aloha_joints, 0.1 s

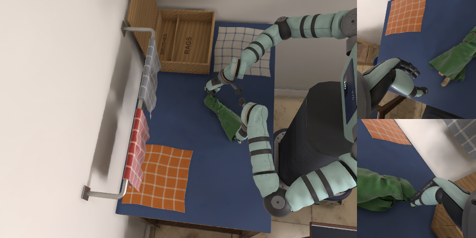R joints 52 33 -46 94 54 -87 73, 567 -97 54, -1 0 -100, 98 18 -1, 0, tips 9 33 106, 16 39 104, 3 44 107. L joints 69 47 -59 115 116 -126 172, 417 96 128, -33 -39 -86, -55 -65 51, 36, tips 13 -15 105, 18 -63 105, 3 -64 105. Torso joints 236. Base. Camera 519 560 1364, 13 -37 -92, -99 -12 -9
[1.199, 0.812, -1.022, 2.005, 2.027, -2.204, 2.997, 0.44, 0.013, -0.015, 0.105, 0.018, -0.063, 0.105, 0.003, -0.064, 0.105, 0.906, 0.578, -0.801, 1.636, 0.936, -1.522, 1.266, 0.00, 0.009, 0.033, 0.106, 0.016, 0.039, 0.104, 0.003, 0.044, 0.107, 0.236, 0.000, 0.000, 0.000]

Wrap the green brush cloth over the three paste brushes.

[1.199, 0.812, -1.022, 2.005, 2.027, -2.204, 2.997, 0.44, 0.013, -0.015, 0.105, 0.018, -0.063, 0.105, 0.003, -0.064, 0.105, 0.930, 0.576, -0.793, 1.587, 0.947, -1.493, 1.226, 0.00, 0.015, 0.058, 0.097, 0.016, 0.027, 0.098, 0.004, 0.034, 0.102, 0.236, 0.000, 0.000, 0.000]
